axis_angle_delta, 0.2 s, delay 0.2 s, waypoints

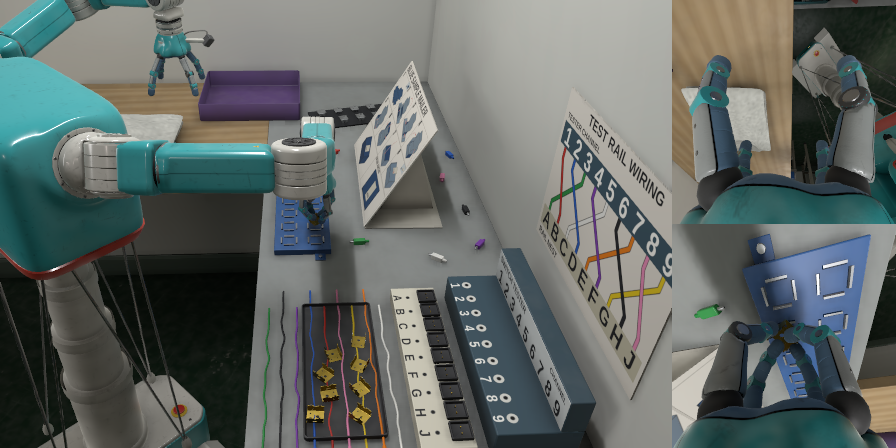R 468 -338 59, -1 0 -100, 19 98 0, 22, tips 0 -17 123, 9 0 119, 0 18 123, -9 0 119. L 410 87 276, 0 0 -100, 0 -100 0, 126, tips 0 73 123, 73 0 123, 0 -73 123, -73 0 123. Base. Camera -362 -1168 870, 60 55 -58, 69 -73 2

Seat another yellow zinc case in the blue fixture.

right position: 7.9 8.6 0.0; rotation: -0.01 0.00 -1.00 20.7; gripper: 0.8; thumb: 0.0 0.5 -0.2; index: 0.0 0.0 0.0; middle: 0.0 -0.8 -0.3; ring: 0.0 0.0 0.0
left position: 0.0 0.0 0.0
base: 0.0 0.0 0.0
